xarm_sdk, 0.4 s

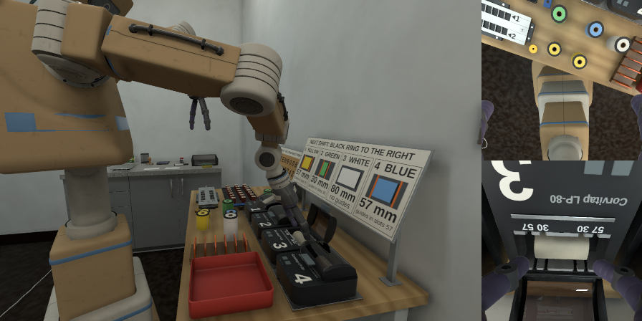R 502 -348 72, 38 -16 -91, 38 93 0, 60, tips 0 -39 146, 0 38 147. L 347 -4 363, 0 0 -100, 0 -100 0, 126, tips 0 75 146, 0 -74 147. Base. Camera 46 -743 367, 54 83 -16, 84 -55 -1
right.set_servo_cartesian([502.1, -348.2, 72.5, -180.0, 24.2, 157.7])
right.set_gripper_position(403)
right.move_thumb(0.0, -38.6, 146.2)
right.move_index(0.0, 37.8, 146.6)
left.set_servo_cartesian([347.3, -4.1, 363.2, -179.9, 0.1, 0.0])
left.set_gripper_position(850)
left.move_thumb(0.0, 74.6, 146.0)
left.move_index(0.0, -74.0, 146.6)
base.move(0.0, 0.0, 0.0)

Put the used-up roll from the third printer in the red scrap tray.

right.set_servo_cartesian([503.8, -349.5, 59.6, -180.0, 24.1, 158.0])
right.set_gripper_position(397)
right.move_thumb(0.0, -36.1, 146.2)
right.move_index(0.0, 35.5, 146.6)
left.set_servo_cartesian([346.9, -4.1, 363.3, -180.0, 0.0, 0.0])
